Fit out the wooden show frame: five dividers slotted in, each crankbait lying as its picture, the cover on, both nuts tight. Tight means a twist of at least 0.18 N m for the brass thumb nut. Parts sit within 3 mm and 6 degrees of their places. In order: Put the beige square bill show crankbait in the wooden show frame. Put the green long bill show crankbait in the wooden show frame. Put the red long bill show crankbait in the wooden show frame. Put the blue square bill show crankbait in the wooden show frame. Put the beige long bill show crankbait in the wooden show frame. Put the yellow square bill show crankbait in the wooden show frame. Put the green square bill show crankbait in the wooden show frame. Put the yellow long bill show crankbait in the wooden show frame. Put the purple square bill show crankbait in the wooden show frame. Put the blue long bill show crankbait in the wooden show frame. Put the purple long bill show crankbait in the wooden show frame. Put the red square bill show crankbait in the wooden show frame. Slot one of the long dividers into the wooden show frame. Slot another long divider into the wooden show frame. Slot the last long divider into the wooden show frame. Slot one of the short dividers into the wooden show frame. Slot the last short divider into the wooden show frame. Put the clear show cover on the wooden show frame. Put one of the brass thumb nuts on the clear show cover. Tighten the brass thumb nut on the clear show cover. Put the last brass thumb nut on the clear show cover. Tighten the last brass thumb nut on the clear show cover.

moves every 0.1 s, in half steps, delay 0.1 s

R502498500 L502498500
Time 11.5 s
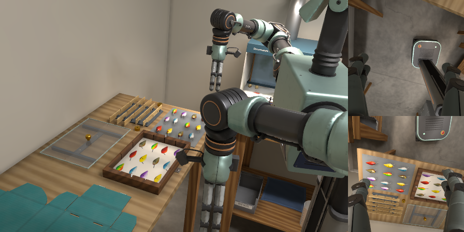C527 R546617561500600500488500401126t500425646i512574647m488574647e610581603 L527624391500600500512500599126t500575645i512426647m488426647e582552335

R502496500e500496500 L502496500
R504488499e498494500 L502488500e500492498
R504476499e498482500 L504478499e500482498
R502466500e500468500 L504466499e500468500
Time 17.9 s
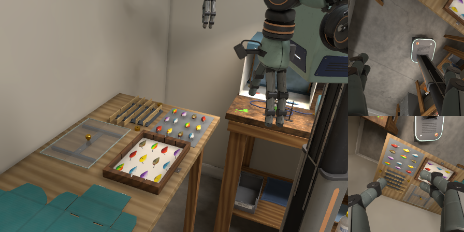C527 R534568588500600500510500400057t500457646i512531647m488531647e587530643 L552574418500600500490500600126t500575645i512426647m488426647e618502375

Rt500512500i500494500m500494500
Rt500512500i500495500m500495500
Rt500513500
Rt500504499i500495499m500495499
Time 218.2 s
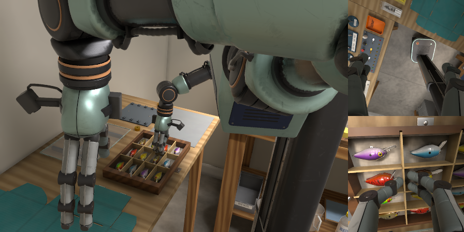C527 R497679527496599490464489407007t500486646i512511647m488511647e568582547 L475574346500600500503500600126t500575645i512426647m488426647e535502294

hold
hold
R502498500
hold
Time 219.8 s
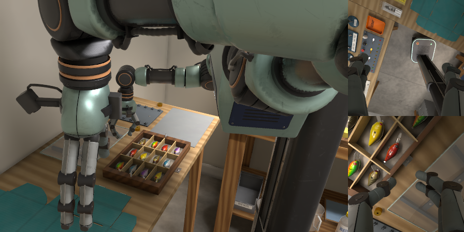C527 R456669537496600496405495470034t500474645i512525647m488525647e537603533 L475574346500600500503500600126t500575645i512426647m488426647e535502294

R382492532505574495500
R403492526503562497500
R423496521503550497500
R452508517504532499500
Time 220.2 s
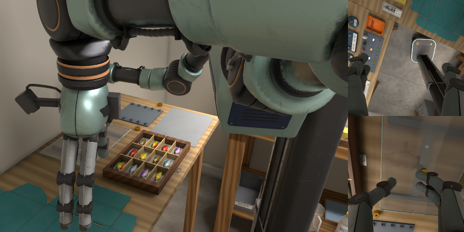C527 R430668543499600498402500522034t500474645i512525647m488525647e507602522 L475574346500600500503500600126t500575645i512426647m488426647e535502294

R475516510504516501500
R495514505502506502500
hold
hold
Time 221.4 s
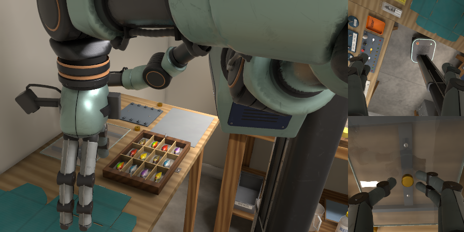C527 R423679545500600500407500537034t500474645i512525647m488525647e493595517 L475574346500600500503500600126t500575645i512426647m488426647e535502294

R502500502
Rt500504500i500496500m500495500
R502498500i500495500m500494500
Rt500504500i500495500
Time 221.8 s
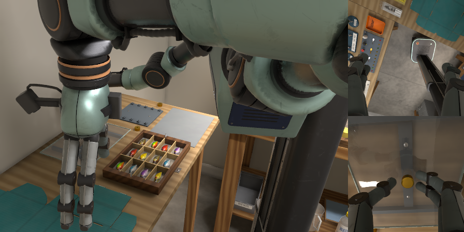C527 R423680545500600500407500537033t500474645i512524647m488525647e493595517 L475574346500600500503500600126t500575645i512426647m488426647e535502294

Rt500504501i500495500m500494500
Rt500504501i500495500m500494500
Rt500505500i500495500m500494500
Rt500506500i500495500m500494500
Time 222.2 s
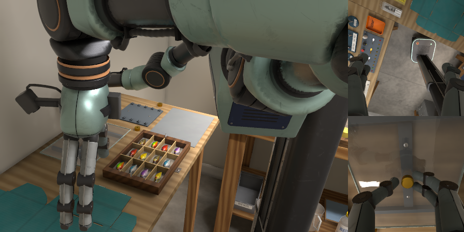C527 R423680545500600500407500537021t500480646i512518647m488517647e493595517 L475574346500600500503500600126t500575645i512426647m488426647e535502294

Rt500506500i500494500m500499500
Rt500501500i500497500m500500499
Rt500510496i500493497m500491496
Rt500518491i500486494m500483493
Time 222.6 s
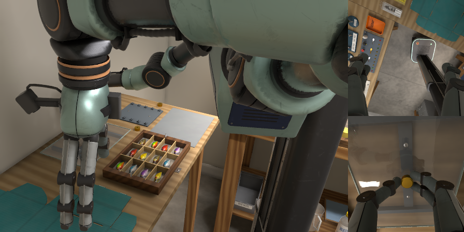C527 R423680545500600500407500537015t500483646i512515648m488515647e493595517 L475574346500600500503500600126t500575645i512426647m488426647e535502294

Rt500519490i500486493
Rt500519491i500485494
Ri500486494
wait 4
R502494500
hold
hold
R504480499
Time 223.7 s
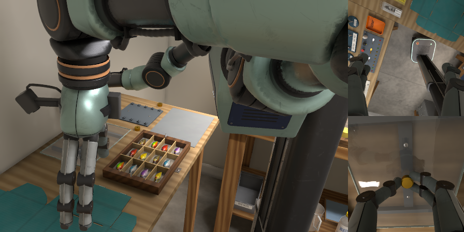C527 R423680545500600500407500537011t500485645i512514646m488513646e493595517 L475574346500600500503500600126t500575645i512426647m488426647e535502294

R504466499
R502452500t500519491i500485494m500484494
R502444498t500520490i500484493m500483493
R502450498t500523488i500482492m500481492
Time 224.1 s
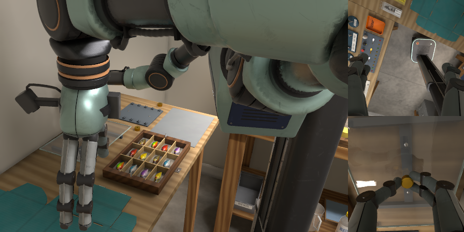C527 R423674545500600500407500537011t500485645i512514646m488513646e496597518 L475574346500600500503500600126t500575645i512426647m488426647e535502294

R504464499t500525487i500480491m500480491
hold
R502490500
hold
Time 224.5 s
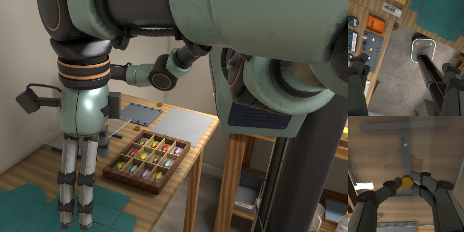C527 R423667545500600500407500537010t500486645i512514646m488513646e498597520 L475574346500600500503500600126t500575645i512426647m488426647e535502294

hold
R504496499
hold
R511496495
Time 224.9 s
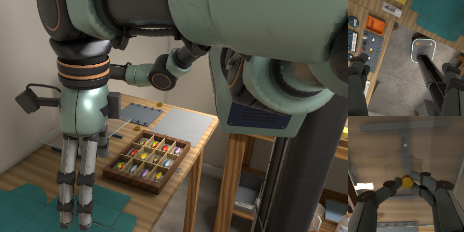C527 R423667545500600500407500537010t500486645i512514646m488513646e498597520 L475574346500600500503500600126t500575645i512426647m488426647e535502294

R528496490
R555496480
R581496468502500502500
R602496459
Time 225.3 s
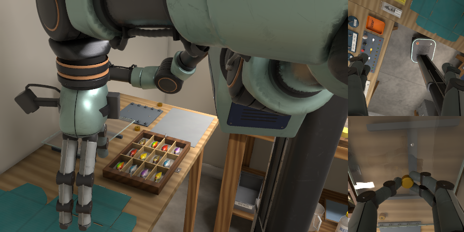C527 R428667543500600500407500537010t500486645i512514646m488513646e505601521 L475574346500600500503500600126t500575645i512426647m488426647e535502294

R612494453500498502500
R614494452
R612496453
R610496453500498500500
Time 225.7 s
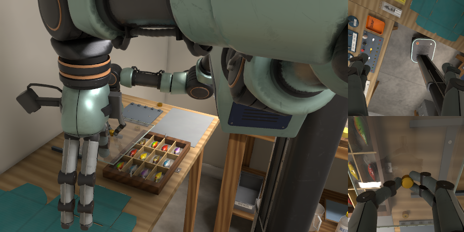C527 R452667534498600502407498536010t500486645i512514646m488513646e532607527 L476574346500600500503500600126t500575645i512426647m488426647e535502294

R612496451500498502500
R610496453
R603496457
R582502465500500500500
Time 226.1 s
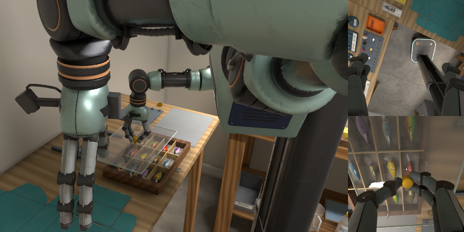C527 R476667524497600502407497535010t500486645i512514646m488513646e556600535 L475574346500600500503500600126t500575645i512426647m488426647e535502294

R547514479
R521516491
R505508497
hold
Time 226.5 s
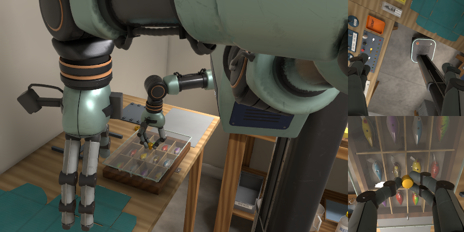C527 R488670519497600502407496535010t500486645i512514646m488512646e566596535 L476574346500600500503500600126t500575645i512426647m488426647e535502294

hold
hold
hold
hold
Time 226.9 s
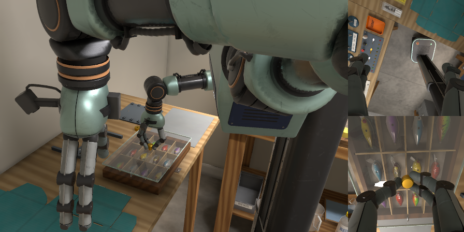C527 R488670519497600502407497535010t500486645i512514646m488512646e566597535 L475574346500600500503500600126t500575645i512426647m488426647e535502294

R502498500
hold
hold
hold
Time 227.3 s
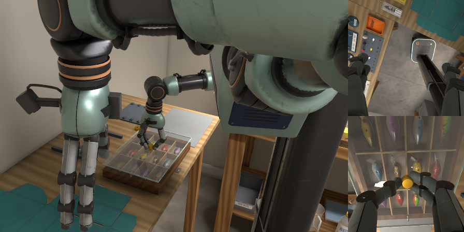C527 R488670519497600502407497535010t500486645i512514646m488512646e566597535 L475574346500600500503500600126t500575645i512426647m488426647e535502294

Ri500479490
hold
R502502500500498502500
R502508502
R504510501
R502510500
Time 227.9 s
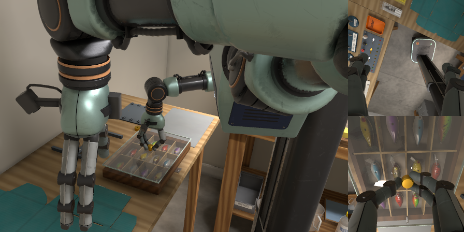C527 R488672519497600502406496534010t500486645i512514646m488512646e566597534 L475574346500600500503500600126t500575645i512426647m488426647e535502294

R502512500
R502512500
R502506500
hold
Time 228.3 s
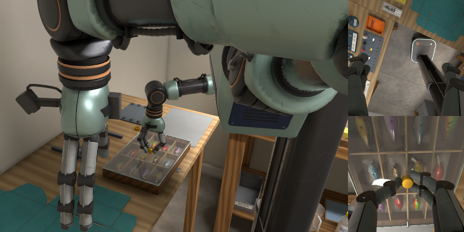C527 R488675519497600502406496534010t500486645i512514646m488512646e566599531 L475574346500600500503500600126t500575645i512426647m488426647e535502294

hold
R502500500t500513495i500489496m500490497
Rt500499500i500499500m500499500
Rt500498500i500501500m500501500
Rt500497500i500503500m500502500
Rt500497500i500504500m500504500
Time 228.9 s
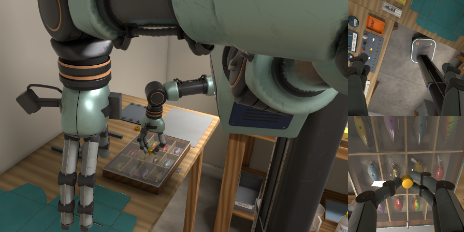C527 R488675519496600502406496534014t500483645i512515647m488514647e566600531 L475574345500600500503500600126t500575645i512426647m488426647e535502294

Rt500493500i500508500m500509500
Rm500510499
Rm500507500
Ri500502500m500503500
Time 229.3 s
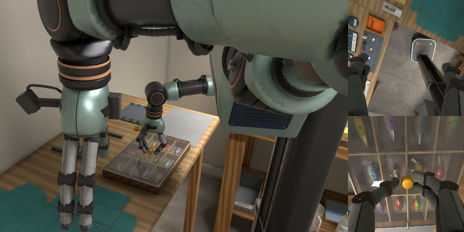C527 R488675519497600502406496535026t500478645i512521647m488521647e566600531 L475574346500600500503500600126t500575645i512426647m488426647e535502294

hold
Rm500499500
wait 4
R500498502
hold
hold
hold
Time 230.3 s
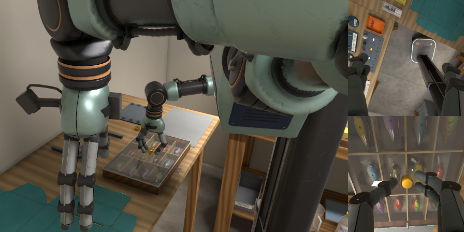C527 R488675519497600502406496535030t500476645i512523647m488523647e566600531 L475574345500600500503500600126t500575645i512426647m488426647e535502294

R500478500
R499458504498496500500t500496500i500504500m500504500
R495462524498478500500
R490476547500458498500
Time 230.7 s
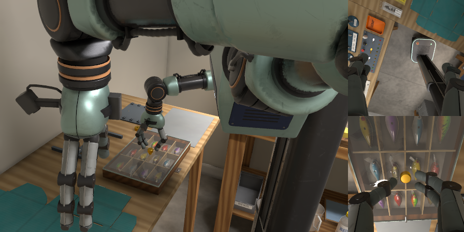C527 R487670520496600502405496531033t500474645i512525647m488524647e566597535 L475574345500600500503500600126t500575645i512426647m488426647e535502294

R483488569500438498500
R476496585500422498500
R475498592500416498500
R475498590500416498500
